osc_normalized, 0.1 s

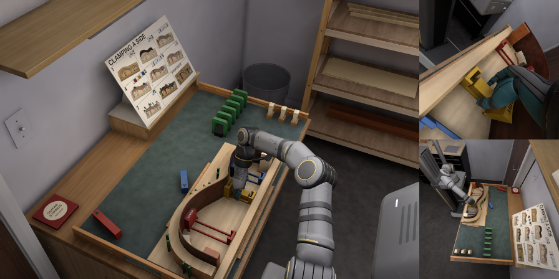R 356 -329 47, 0 -15 -99, -2 99 -15, 20, tips 13 17 105, 13 62 105, 5 36 61. Base. Camera 90 465 1105, 31 -65 -69, -90 -44 1

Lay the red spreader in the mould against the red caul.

[0.000, 0.000, 0.032, 0.000, 0.000, 0.000, 0.46, 0.006, -0.012, 0.000, 0.000, 0.014, 0.000, 0.000, 0.000, 0.000, 0.000, 0.000, 0.000]
